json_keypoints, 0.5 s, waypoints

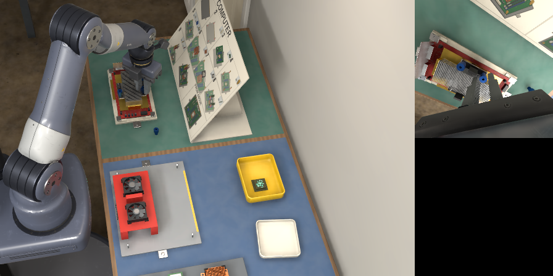R 377 370 878, 0 0 -100, 73 -68 0, 20. Base. Camera 236 -845 2269, 17 57 -80, 98 -21 6
{"arm": {"points": [376.4, 370.5, 998.0, 362.1, 383.8, 878.0, 391.2, 356.6, 878.1]}, "base": [0.0, 0.0, 0.000]}

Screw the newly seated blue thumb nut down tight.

{"arm": {"points": [382.3, 369.6, 998.3, 364.2, 360.8, 878.4, 400.4, 377.5, 878.3]}}
